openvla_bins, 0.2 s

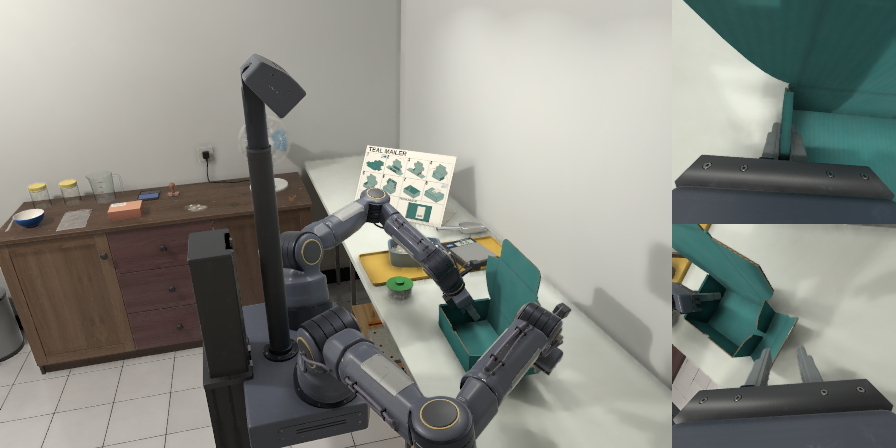R 433 308 1148, 24 52 82, 69 50 -52, 36. L 412 270 1523, 57 70 43, 16 42 -89, 10. Base. Camera 935, -4 -90 -43

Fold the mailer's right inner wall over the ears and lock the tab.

134 135 118 140 149 143 84 128 128 128 128 128 128 22 128 128 128
